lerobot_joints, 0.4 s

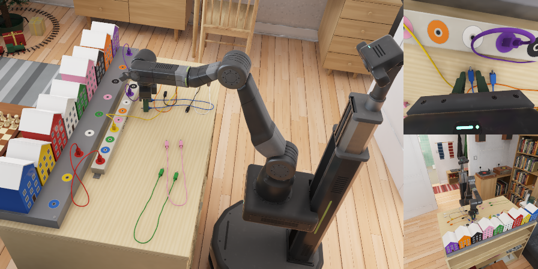R joints 8 40 58 0 82 -21, 636 -143 881, 0 0 -100, 23 -97 0, 24. Torso joints 263. Base. Camera 299 1066 1962, 6 -71 -70, -99 -15 7
{"j1.pos": 7.7, "j2.pos": 40.1, "j3.pos": 57.9, "j4.pos": 0.1, "j5.pos": 82.0, "j6.pos": -21.0, "grip.pos": 22, "t1.pos": 263.3, "forward.pos": 0.0, "left.pos": 0.0, "turn_left.pos": 0.0}

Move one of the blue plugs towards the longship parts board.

{"j1.pos": 7.5, "j2.pos": 39.7, "j3.pos": 57.7, "j4.pos": 0.1, "j5.pos": 82.6, "j6.pos": -20.9, "grip.pos": 0, "t1.pos": 263.4, "forward.pos": -0.1, "left.pos": 0.0, "turn_left.pos": 0.0}
